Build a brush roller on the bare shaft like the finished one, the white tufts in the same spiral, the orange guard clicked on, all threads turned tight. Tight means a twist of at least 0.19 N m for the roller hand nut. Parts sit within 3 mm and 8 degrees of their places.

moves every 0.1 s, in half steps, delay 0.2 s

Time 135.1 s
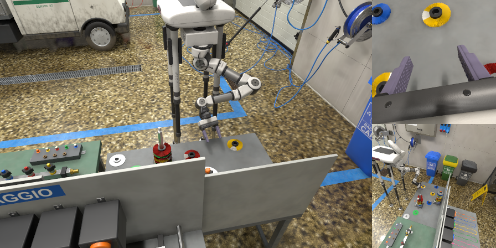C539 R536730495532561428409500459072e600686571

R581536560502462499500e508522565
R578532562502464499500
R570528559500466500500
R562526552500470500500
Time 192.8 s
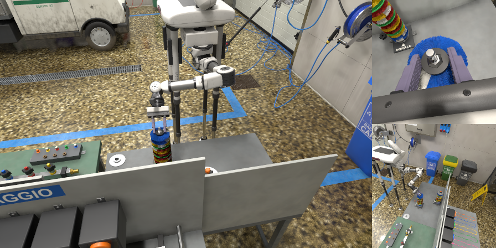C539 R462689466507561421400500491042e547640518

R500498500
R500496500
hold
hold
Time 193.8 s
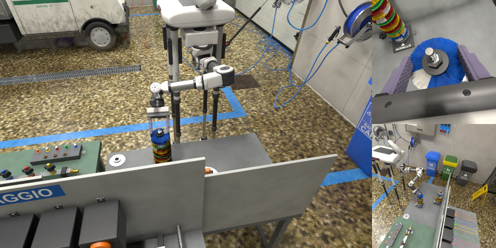C539 R462689466507561421400500491072e547639518

R454480561500504500500
R432502561500506500500
R420526556502506499500
R415546545502506499500e407522484
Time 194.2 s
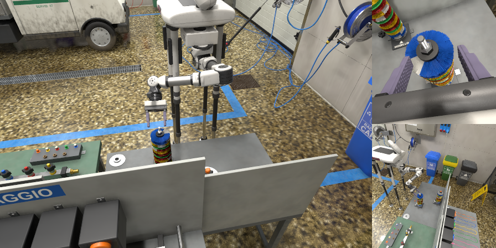C539 R456684476505561421400500493072e543637517

R414556534500506500500e407526488
R417564526500506500500
R420568522500506500500
R420572520500506500500
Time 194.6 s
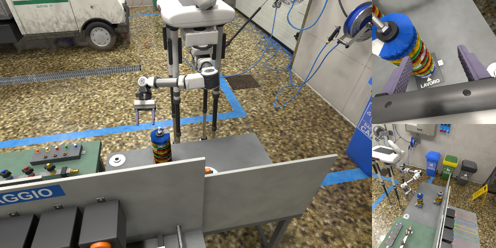C539 R438692486502562421400500497072e524641513

R421574517
R424576513500506500500
R425576511
R426578508501506502500e431544519
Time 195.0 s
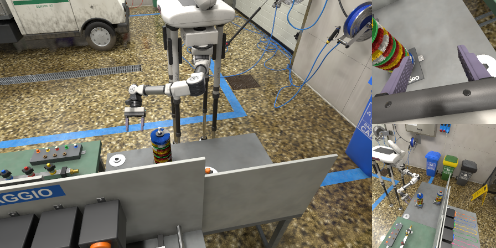C539 R421708490500562421400500500072e506651513

R426580508501506502500
R428580505500506500500
R431580501500506500500
R436576496499506503500
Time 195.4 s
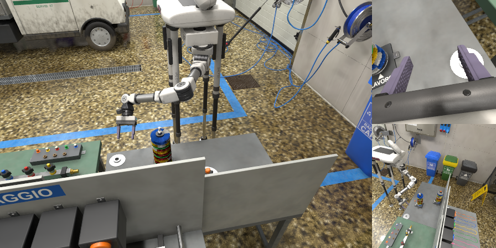C539 R405725492497562421400500504072e491661518

R445568494
R462552490500504500500
R477534489500504500500
R491516491
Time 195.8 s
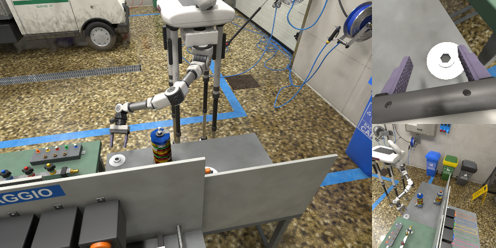C539 R392740492494561421400500507072e478673525

R498504496
hold
hold
R499522485500500500488e496504504
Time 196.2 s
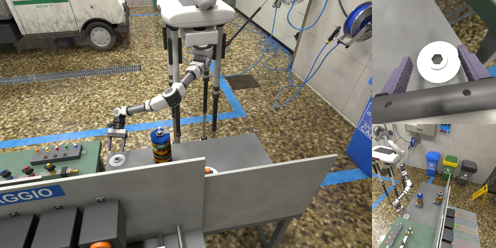C539 R388746490493561421400500509072e476675527

R496544470
R497554472
R498552483
R500538491
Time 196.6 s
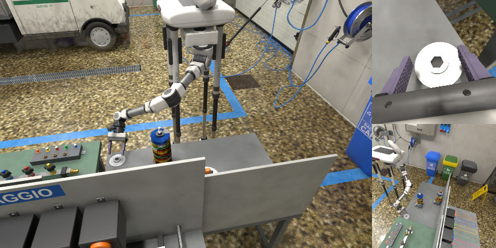C539 R388750487493561421400500509072e474677528

R501524497
R500510500
hold
hold
